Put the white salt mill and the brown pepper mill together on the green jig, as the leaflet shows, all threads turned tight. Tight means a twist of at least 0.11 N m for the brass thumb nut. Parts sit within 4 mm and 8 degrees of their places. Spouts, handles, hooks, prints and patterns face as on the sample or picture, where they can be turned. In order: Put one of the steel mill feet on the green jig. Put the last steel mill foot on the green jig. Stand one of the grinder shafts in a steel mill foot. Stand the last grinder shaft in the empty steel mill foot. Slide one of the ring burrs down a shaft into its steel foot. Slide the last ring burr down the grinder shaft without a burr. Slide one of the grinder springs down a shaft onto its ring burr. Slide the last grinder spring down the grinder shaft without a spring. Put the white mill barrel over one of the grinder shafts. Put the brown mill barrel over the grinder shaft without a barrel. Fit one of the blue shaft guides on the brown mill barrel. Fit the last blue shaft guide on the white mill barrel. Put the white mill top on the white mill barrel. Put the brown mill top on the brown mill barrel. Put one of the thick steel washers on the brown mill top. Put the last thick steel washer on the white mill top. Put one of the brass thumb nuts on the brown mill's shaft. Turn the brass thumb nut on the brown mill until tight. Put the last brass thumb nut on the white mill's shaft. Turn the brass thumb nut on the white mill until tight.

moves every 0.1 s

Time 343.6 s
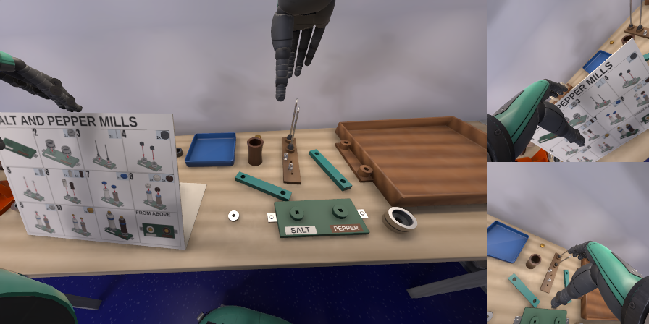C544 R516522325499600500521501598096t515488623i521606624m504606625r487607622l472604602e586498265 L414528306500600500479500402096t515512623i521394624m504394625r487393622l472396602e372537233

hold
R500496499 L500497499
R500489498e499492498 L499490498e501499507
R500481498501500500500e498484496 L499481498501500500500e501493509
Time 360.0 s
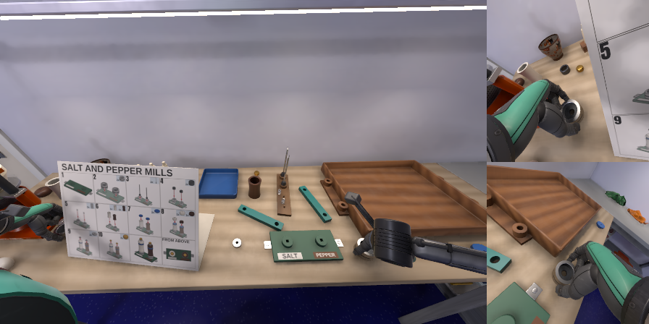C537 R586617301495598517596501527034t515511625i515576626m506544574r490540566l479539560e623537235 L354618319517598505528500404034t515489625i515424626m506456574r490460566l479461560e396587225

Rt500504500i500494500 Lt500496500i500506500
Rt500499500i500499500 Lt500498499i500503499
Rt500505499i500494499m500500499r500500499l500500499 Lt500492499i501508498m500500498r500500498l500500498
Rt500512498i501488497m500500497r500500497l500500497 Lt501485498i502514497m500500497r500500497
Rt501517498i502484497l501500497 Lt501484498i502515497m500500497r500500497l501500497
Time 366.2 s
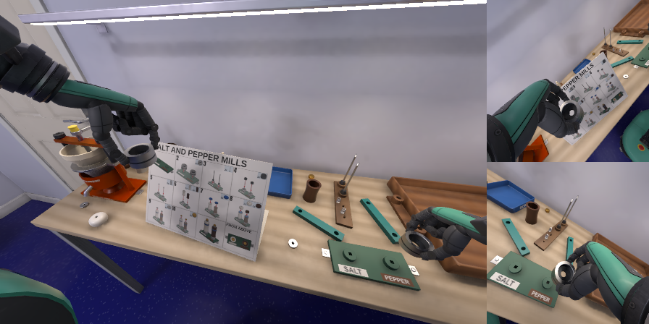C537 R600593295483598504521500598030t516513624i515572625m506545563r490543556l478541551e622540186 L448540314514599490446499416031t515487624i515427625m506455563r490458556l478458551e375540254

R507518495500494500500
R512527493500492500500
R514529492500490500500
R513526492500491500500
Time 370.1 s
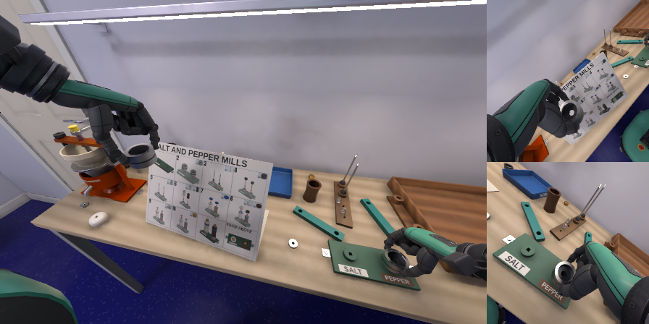C537 R597612293483599501504500600031t515513624i515572625m506545563r490543556l478541551e624539190 L448540314514598490446500416031t515486624i515427625m506455563r490457556l478458551e375540254

R500505500
R500505500
R500504500
R500499500
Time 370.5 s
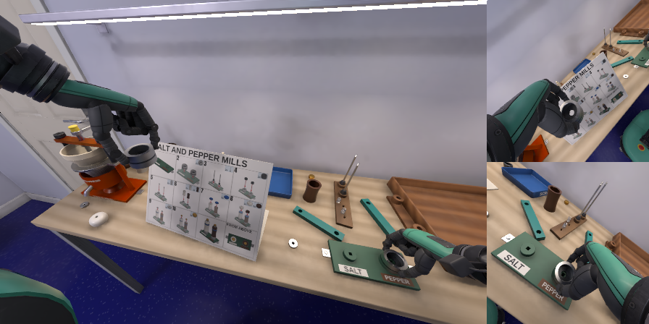C537 R597614294483598501505499600031t515513624i516572625m506545563r490543556l478541551e624539191 L448540314514598490446500416031t515486624i515427625m506455563r490457556l478458551e375540254

hold
hold
hold
hold
hold
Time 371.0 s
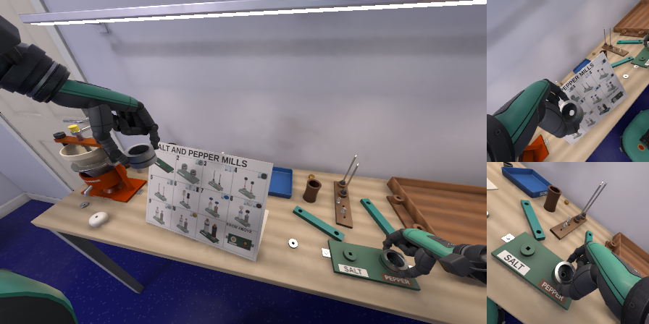C537 R597613294483599501505500600031t515513624i516572625m506545563r490543556l478541551e624538191 L448540314514598490446500416031t515486624i515427625m506455563r490457556l478458551e375540254

R500500499t501513499i501488498 L513504498
Rt500505500i500496500 L527509497
Rt500499500i500501500 L540513496
R500500500t500499500 L547516495
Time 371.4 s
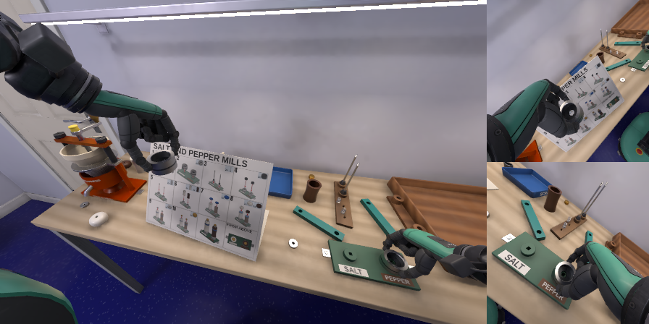C537 R597613293483599501505500600033t515512625i515573626m506545563r490543556l478541551e624539191 L461544313514599490446499416031t515486624i515427625m506455563r490457556l478458551e376535256

Rt500498500i500501500 L550517494
R500498500t500498500i500502500 L551518494
R500486502t500495500i500507500m500500502r500499501l500499501 L551518494
R501473508i500510500m500499506r500499502 L551517494e527451526
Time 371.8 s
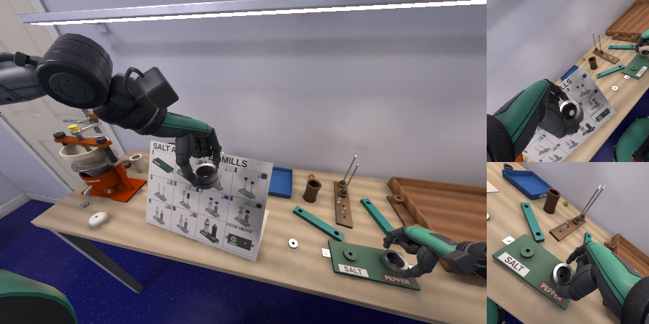C537 R597611294483599501504500600037t515509625i515576626m506545563r490543556l478541551e624538190 L479551311513599490446499416031t515486624i515427625m506455563r490457556l478458551e381515264

R503469523500501502500t500498500m500500506r500498506l500499504 L551517494e534455529
R505470538500501503500t500502500m500500506r500499504 L551517495
R505472547500501504500m500500505r500499506l501499506 L552517495
R505472550500502504500t500503500i500498500m500499505r500499506l501499505 L552517495
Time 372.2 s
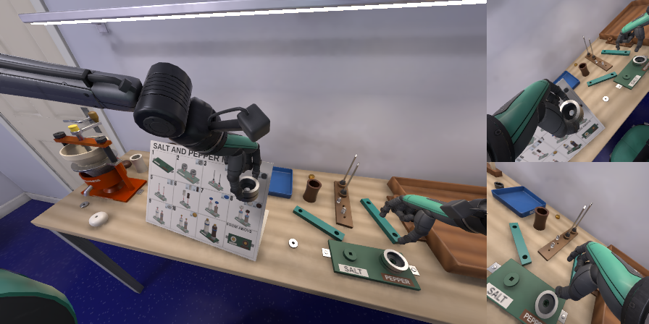C537 R598598308479598501506500600041t515508625i515584626m506544571r490541561l478540555e627536201 L501558309513599490446499416031t515486624i515427625m506455563r490457556l478458551e399496276

R505472549500502503500t500507500i500492500l501499504 L551517494e552482531
R505472546501502503500t500511500i500489500 L549518493500501498500e548501536
R504477540501502502500t500511500i500488500 L541517494e539513534
R503481534501502502500t500510500i500487500 L532516496e531518528
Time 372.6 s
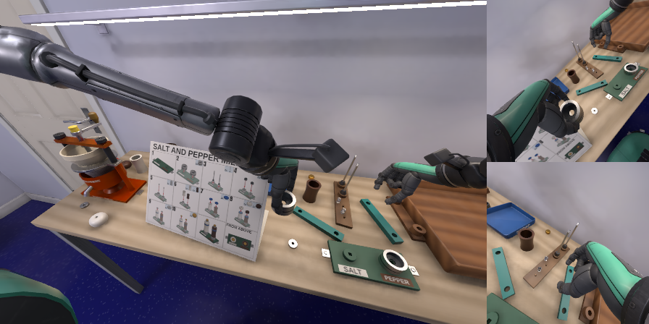C537 R600587329474597502508500600023t515520625i515572626m506543574r490540566l479539559e627532219 L522568306514599490446499416031t515486624i515427625m506455563r490457556l478458551e419493290

R502484529t500509500i500494500 L528516496e524535531
R503484527501501502500t500509500i500493500 L525516496e518560536
R503486526501501502500t500502499i500494499m500500499r500500499 L516512499e510557527
R503489525t500500499i500498500m500501500r500500499e493493523 L506506501e502533512
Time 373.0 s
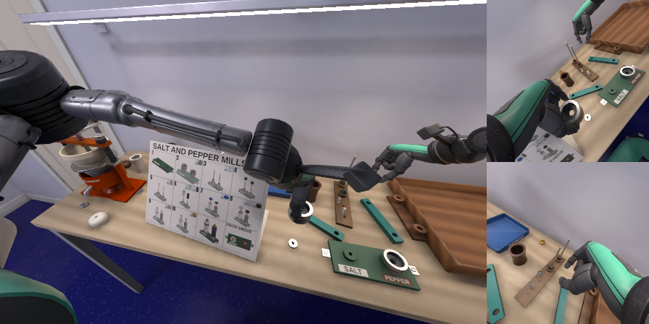C537 R601580341471596503510500600011t515527624i515563625m506543574r490540566l479539559e624529230 L531574305514599490446499416031t515486624i515427625m506455563r490457556l478458551e427512303

R502489524500501501500t500501500i500498500e492493523 L501501500500500499500e499511503
R501491517t501507499i501494498m500500499l500500499 Le499501500
R500496507501501501500t500499501i500500499m500499500
Rt500501500i500502500r500500501l500500501
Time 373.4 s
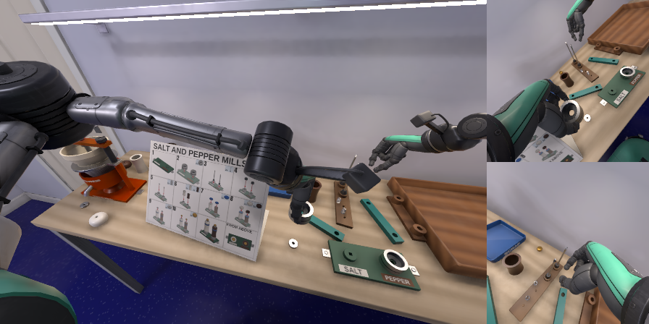C537 R601577347470595503511500599008t515529624i516560624m506543574r490540565l479539559e622527237 L531574306514598490446500416031t515486624i515427625m506455563r490457556l478458551e427515304

Ri499504501m500500501l500500501
hold
L499491500
L500479501e498485495
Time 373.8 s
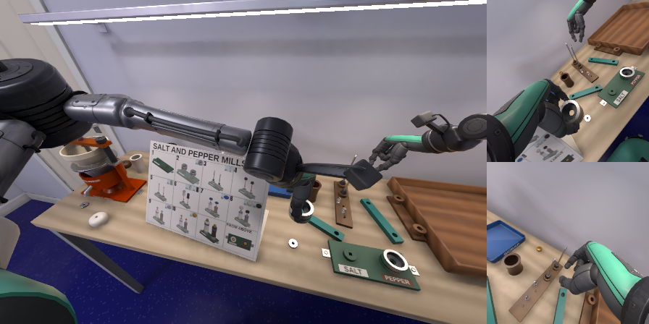C537 R601578347470595504511500599009t515530624i515563625m507543574r490540566l478539560e622527237 L531571306515598490446500416031t515486624i515427625m506455563r490457556l478458551e427514303

L501468503e499478492
L502462503e499477491
L502458502
L501457503e499485493
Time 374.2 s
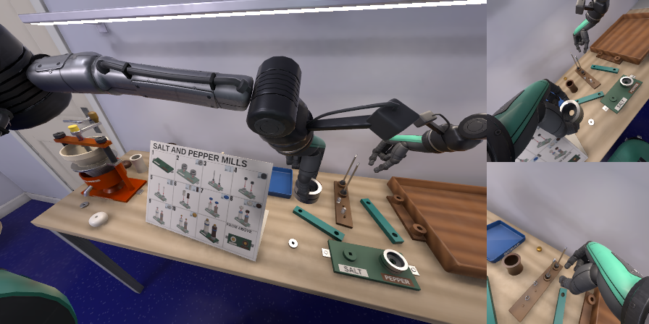C537 R601577347470595504511500599009t515530624i515563625m507543574r490540566l478539560e622527237 L532555307515598490446500416031t515486624i515427625m506455563r490457556l478458551e426505300

L500463503e500494497
L499472504500499500500e500498499
L500483503
hold
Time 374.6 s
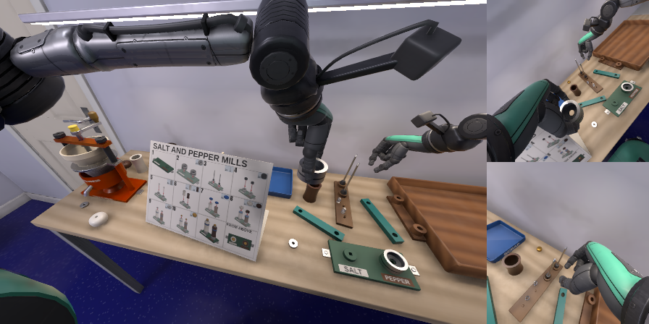C537 R601577347470595504511500599009t515530624i515563625m507543574r490540566l478539560e622527237 L532545308515598491447500415031t515486624i515427625m506455563r490457556l478458551e426503299

hold
hold
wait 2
L499499500
L496499503500499500500
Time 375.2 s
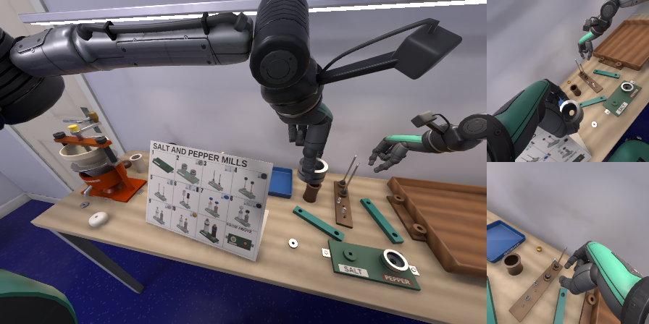C537 R601577347470595504511500599009t515530624i515563625m507543574r490540566l478539560e622527237 L531545308515598491447500415031t515486624i515427625m506455563r490457556l478458551e426503299

L493499506500498500500
L489499510500497500500e488497495
L483498515500496500500e484495492
L478496519500495500500t500484498e479494489
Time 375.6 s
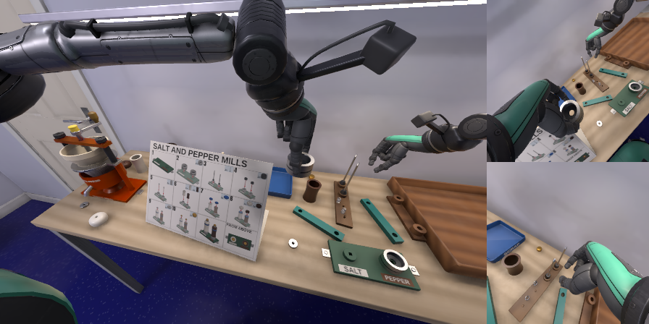C537 R601578347470595504511500599009t515530624i515563625m507543574r490540566l478539560e622528237 L526544314515598491451500413031t515486624i515427625m506455563r490457556l478458551e422502297

L472494522500494500500e477494486
L467493525500493500500e474493483
L462490526501492500500e473493480
L458488526501490500500e473492477
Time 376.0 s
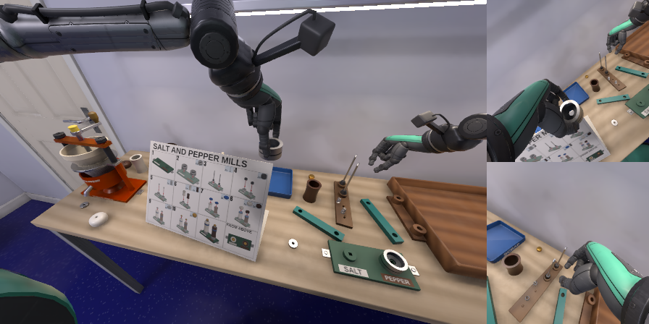C537 R601577347470595504511500599009t515530624i515563625m507543574r490540566l478539560e622527237 L511541324517598493461500408031t515486624i515427625m506455563r490457556l478458551e411499290

L455487524500490500500e474493475
L454485523500490500500e475494474
L451484521500489501500e476496474
L449484518500489501500e477497473
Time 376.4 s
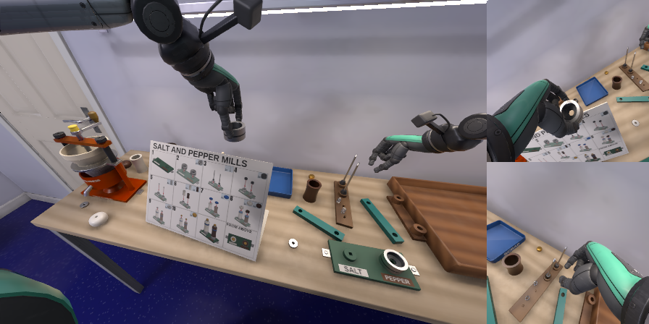C537 R601577347470595504511500599009t515530624i515563625m507543574r490540566l478539560e622528237 L491535333518598495476500403031t514486624i515427625m506455563r490457556l478458551e400497279

L448483515500489501500e478499472
R500500499 L447484511500489501500e479501472
L448486508500490501500e480504472
L449487505500490501500e481505473
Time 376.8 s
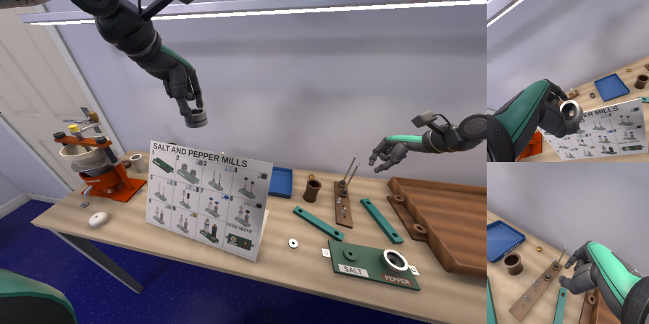C537 R602577347470595504511500599009t515530624i515563625m507543574r490540566l478539560e622527236 L469529338519598498491500400031t514486624i515427625m506455563r490457556l478458551e390498267

L451491502500491501500e483508475
L453493499500492501500e484509475
L457496496500493501500e485513477
L461499495500494501500e486515480
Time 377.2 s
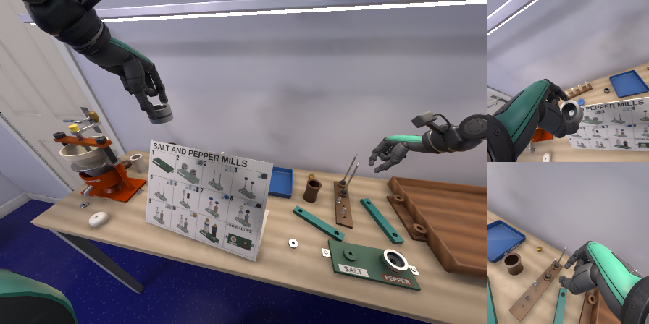C537 R602577347470595504511500599009t515530624i515563625m507543574r490540566l478539560e622527236 L450527337520598500501500400031t514486624i515427625m506455563r490457556l478458551e383503256

L466502494e488516483
L472505493500498502500e489517485
L479508492500500502500e491517488
L485509493500501501500e492517491
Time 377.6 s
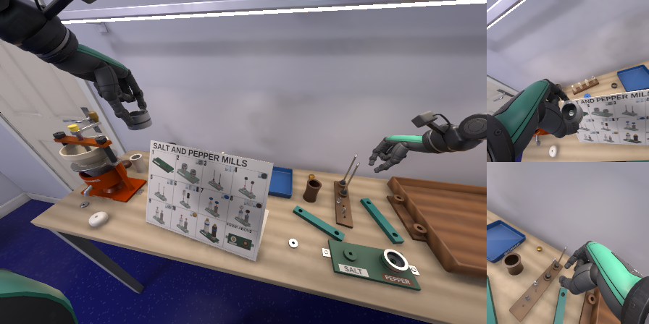C537 R602577347470595504511500599009t515530624i515563625m507543574r490540566l478539560e622528236 L439530334519598500502500400031t514486624i515427625m506455563r490457556l478458551e378512250

L491511493500504501500e493517493
L498513492500507501500
L507514492500509500500e496524505
L513512493500510500500t502484498i502517496e498527513
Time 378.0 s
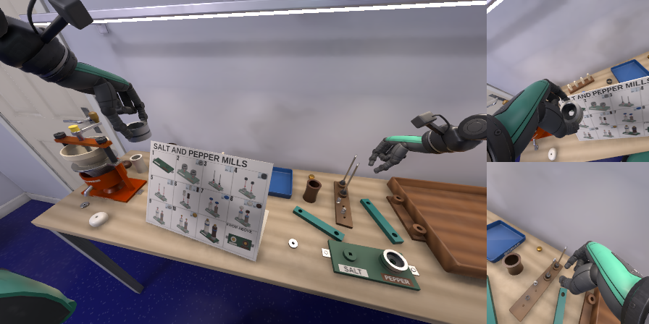C537 R602578347470595504511500599009t515530624i515563625m507543574r490540566l478539560e622528237 L439535332519598499494500400031t514486624i515427625m506455563r490457556l478458551e375521249

L517509494500511501500e500525517
L518506495500511501500e501520518
L520505495500511500500e503516517
L521504494500511500500e504512515
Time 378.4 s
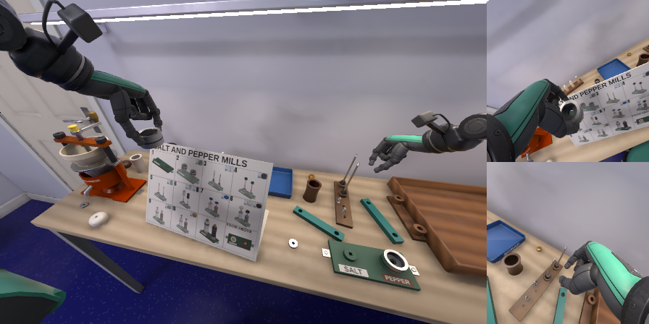C537 R602577347470595504511500599009t515530624i515563625m507543574r490540566l478539560e622527236 L448539329517598496475500403031t515487624i515427625m506455563r490457556l478458551e376529256

L521504494499511500500
L521502494500511500500
L520501494500510500500
L519500494500510499500e503500510
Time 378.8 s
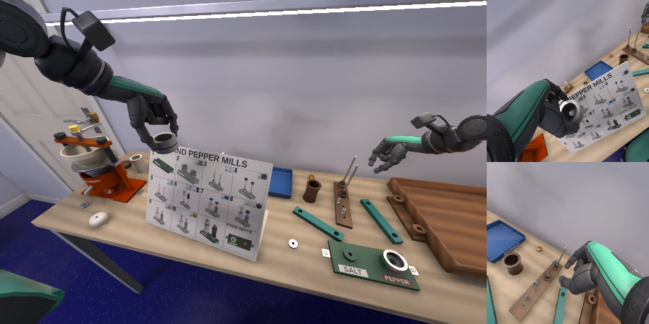C537 R602578347470595504511500599009t515530624i515563625m507543574r490540566l478539560e622528237 L457540326516598493460500408031t515487624i515427625m506455563r490457556l478458551e379536265

Re501500500 L517500494500509499500e500486500
Re501500500 L514499494500508500500e500487500
L513499494500507500500e501494505
L511500495500506500500
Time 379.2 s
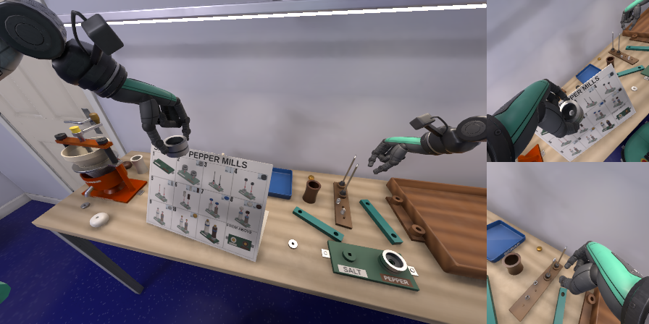C537 R602578347470595504511500599009t515530624i515563625m507543574r490540566l478539560e622528237 L464541324515599491450500414031t515487624i515427625m506455563r490457556l478458551e379532267

L508500497500504500500
L505499498500503499500
L503499498
L501499499
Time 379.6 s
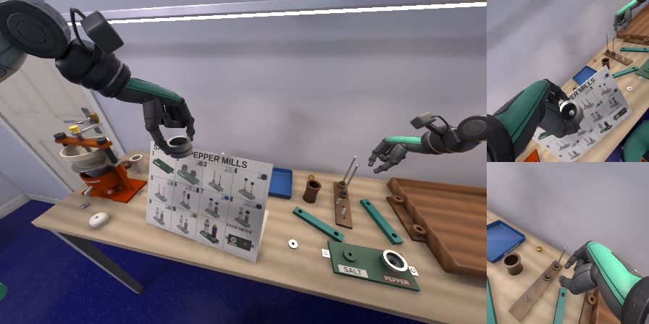C537 R602578347470595504511500599009t515530624i515563625m507543574r490540566l478539560e622528237 L466541323515598491446500416031t515487624i515427625m506455563r490457556l478458551e380533267

hold
hold
R501498510 L512504497
R503495521500501501500 L526509494e509501517
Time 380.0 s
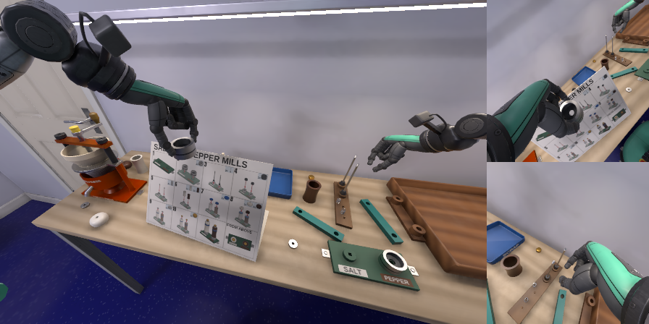C537 R602577350470595504511500599009t515530624i515563625m507543574r490540566l478539560e622528238 L469542322515598491446500416031t515487624i515427625m506455563r490457556l478458551e381533269

R504493531500501502500 L539513493e515501526
R505492536500501502500 L546515492
R504492532500501502500e482499530 L549516491
R502494522e485497522 L548517490500500500500
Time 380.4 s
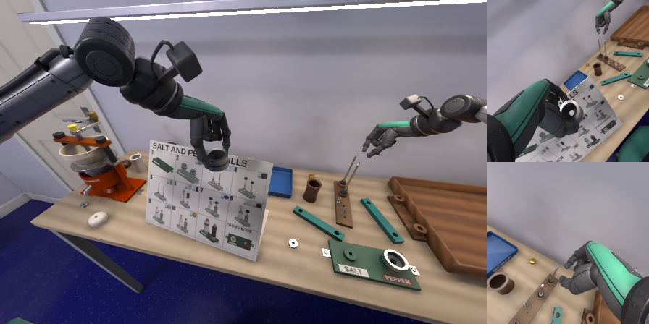C537 R603574361467594503512501599009t515530624i515563625m507543574r490540566l478539560e615527251 L486547319515598491446500416031t515487624i515427625m506455563r490457556l478458551e389534281

R501496511 L548516489
R500497503501501500500 L549515488
L549518488
L548519490
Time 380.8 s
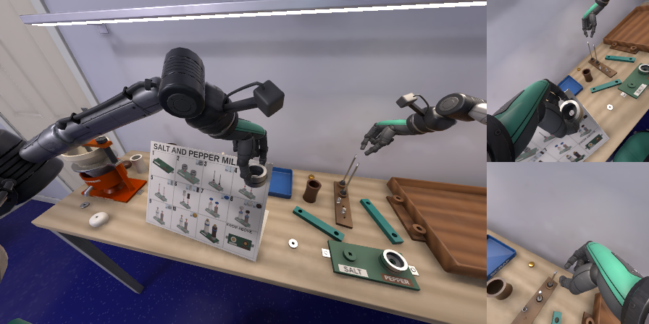C537 R603573365466594504513500599009t515530624i515563625m507543574r490540566l478539560e613528254 L509556314514599491446500416031t515487624i515427625m506455563r490457556l478458551e405537296

L547520491
L545523491e541506519
L542527490e538507515
L539531491
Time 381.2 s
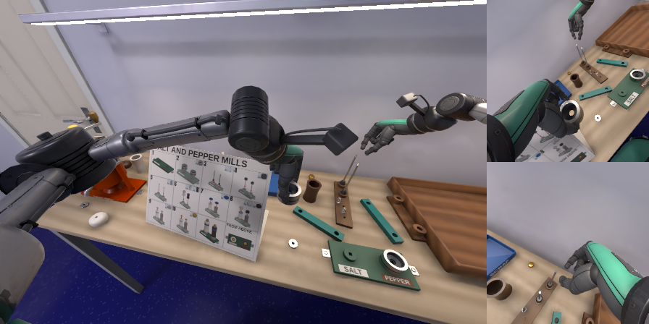C537 R603573365466594504513500599009t515530624i515563625m507543574r490540566l478539560e613527254 L528567309514599491446500416031t515487624i515427625m506455563r490457556l478458551e422539305

L536536492t500483498
L533539493
L531541494
L531541494500500500500
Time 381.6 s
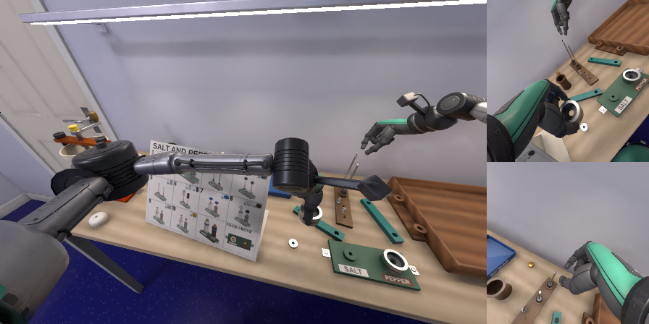C537 R603573365466594504513500599009t515530624i515563625m507543574r490540566l478539560e613527254 L543584306514599491446500416031t514487624i515427625m506455563r490457556l478458551e436547307

L531541493e529517499
L531541493e529516497
L531541494e529518495
L530539494e528518493
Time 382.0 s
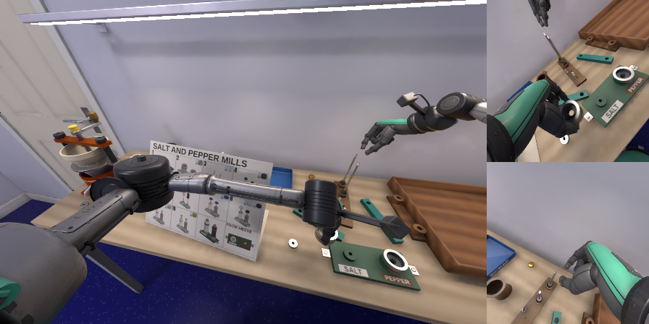C537 R603573365466594504513500599009t515530624i515563625m507543574r490540566l478539560e613527254 L556601303514599491446500416031t514487624i515427625m506455563r490457556l478458551e450554306

L524532495
L517523497
L508513499
hold
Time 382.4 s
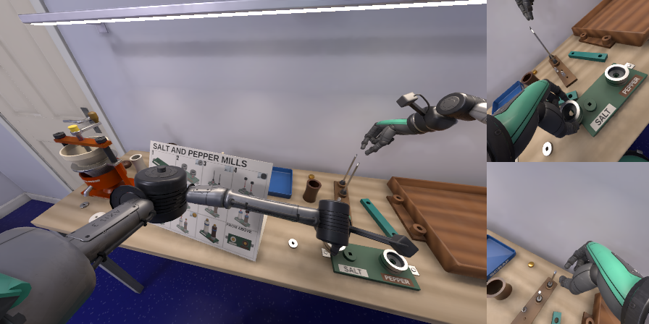C537 R603573365466594504513500599009t515530624i515563625m507543574r490540566l478539560e613527254 L563610302514599491446500416031t514487624i515427625m506455563r490457556l478458551e457560303

hold
hold
hold
hold
L508499496t501485498i502515497
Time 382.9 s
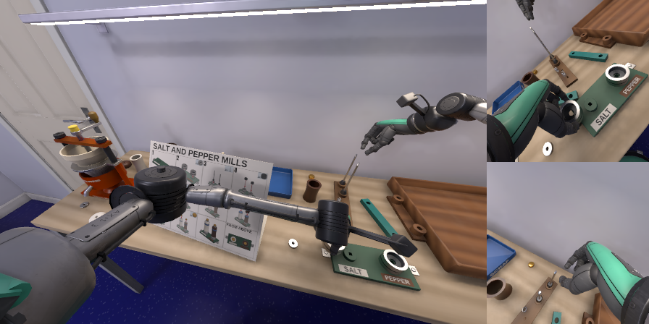C537 R603573365466594504513500599009t515530624i515563625m507543574r490540566l478539560e613527254 L563610302514599491446500416031t514487624i515427625m506455563r490457556l478458551e457560303

L516499493t501486498i502514497
L520499491
L519499491t501487499i501513498
L516500492
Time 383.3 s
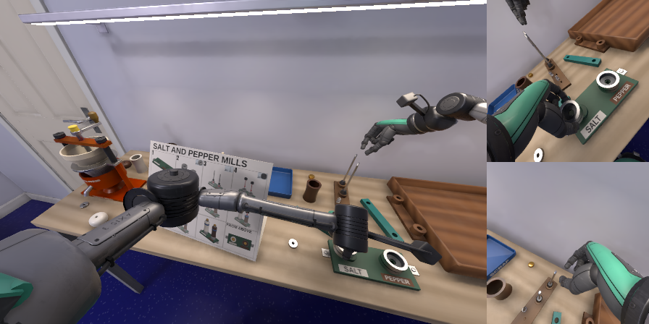C537 R603573365466594504513500599009t515530624i515563625m507543574r490540566l478539560e613527254 L570610299514599491446500416031t514487624i515427625m506455563r490457556l478458551e465560301

L512502494e513499496
L507502496e508498498
hold
hold
